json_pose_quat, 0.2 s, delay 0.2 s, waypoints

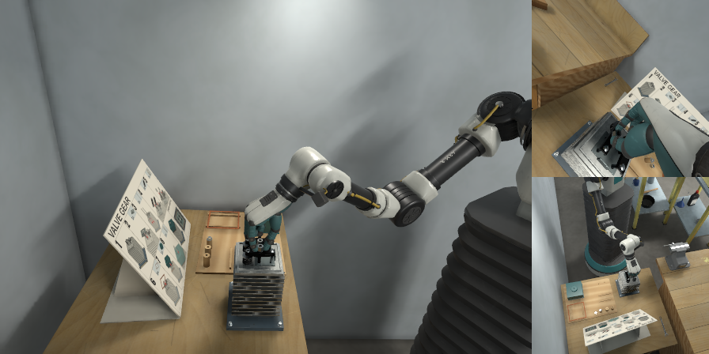R 605 -359 214, 0 -1 -100, 96 -26 1, 3, tips 17 34 125, 16 59 126, 7 45 70, -10 41 62, -22 41 55. Base. Camera 975 153 698, -53 -73 -43, -83 55 8
{"arm": {"position": [0.605, -0.359, 0.214], "rotation": [0.006, 0.795, 0.607, -0.002], "gripper": 0.003, "thumb": [0.017, 0.034, 0.125], "index": [0.016, 0.059, 0.126], "middle": [0.007, 0.045, 0.070], "ring": [-0.010, 0.041, 0.062], "little": [-0.022, 0.041, 0.055]}, "base": [0.000, 0.000, 0.000]}

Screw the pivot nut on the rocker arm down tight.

{"arm": {"rotation": [0.000, 0.795, 0.607, -0.002], "gripper": 0.008, "thumb": [0.007, 0.032, 0.125], "index": [0.022, 0.062, 0.126], "middle": [0.007, 0.045, 0.069], "ring": [-0.010, 0.041, 0.061], "little": [-0.021, 0.041, 0.055]}, "base": [0.001, 0.000, 0.000]}
